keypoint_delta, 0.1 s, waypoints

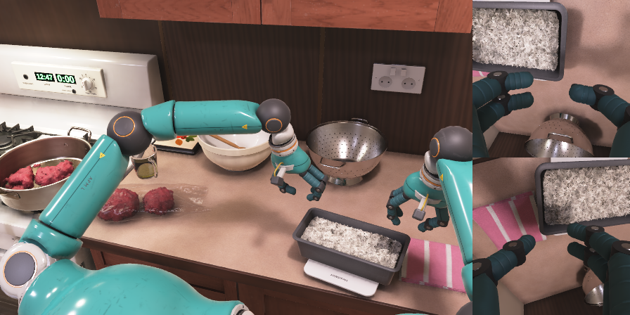R 326 649 726, -7 95 30, -87 -21 45, 34, tips 0 -26 145, 12 25 147, -12 26 147. L 117 666 852, 29 95 8, -82 20 54, 34, tips 0 26 130, 12 -25 131, -12 -25 130. Camera 836, -3 54 84, 100 6 0

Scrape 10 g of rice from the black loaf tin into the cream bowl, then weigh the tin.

done
